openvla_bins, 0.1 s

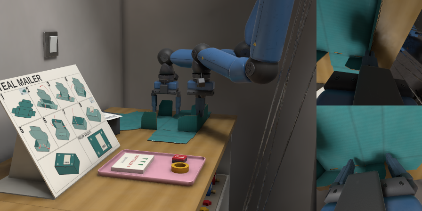R 33 20 1712, 0 98 20, -96 -6 26, 90. L 157 30 1526, -2 98 21, 96 7 -27, 2. Camera 401, 0 -98 -20

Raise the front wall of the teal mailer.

129 127 136 128 128 128 245 128 128 128 128 128 128 0
